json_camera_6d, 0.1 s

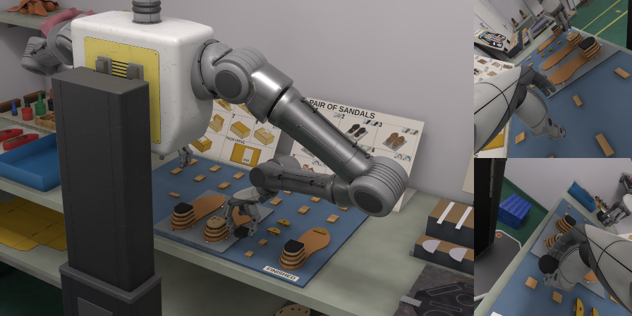R 14 201 1789, -2 91 41, -85 -24 48, 35, tips 14 24 134, 26 74 135, 7 75 135, -11 44 63. L -212 6 2109, -2 91 41, -85 -24 48, 75, tips 11 -5 134, 26 -96 136, 7 -96 136, -11 -44 71. Base. Camera 989, 3 -91 -41
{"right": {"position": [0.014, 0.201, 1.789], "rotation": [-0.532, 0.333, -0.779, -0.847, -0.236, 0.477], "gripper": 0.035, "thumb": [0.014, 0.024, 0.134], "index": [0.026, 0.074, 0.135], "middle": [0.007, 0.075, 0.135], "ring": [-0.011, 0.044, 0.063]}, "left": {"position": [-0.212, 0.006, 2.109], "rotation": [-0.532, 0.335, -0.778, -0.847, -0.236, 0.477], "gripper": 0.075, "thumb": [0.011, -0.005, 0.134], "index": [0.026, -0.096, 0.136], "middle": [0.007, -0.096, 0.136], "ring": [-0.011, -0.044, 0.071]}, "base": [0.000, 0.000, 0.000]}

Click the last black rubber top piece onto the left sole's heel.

{"right": {"position": [-0.019, 0.174, 1.811], "rotation": [-0.532, 0.332, -0.779, -0.846, -0.237, 0.477], "gripper": 0.020, "thumb": [0.016, 0.044, 0.129], "index": [0.025, 0.063, 0.132], "middle": [0.006, 0.064, 0.131], "ring": [-0.011, 0.045, 0.061]}, "left": {"position": [-0.212, 0.006, 2.110], "rotation": [-0.532, 0.335, -0.778, -0.847, -0.236, 0.477], "gripper": 0.075, "thumb": [0.011, -0.005, 0.134], "index": [0.026, -0.096, 0.136], "middle": [0.007, -0.097, 0.136], "ring": [-0.011, -0.044, 0.071]}, "base": [0.000, 0.000, 0.000]}
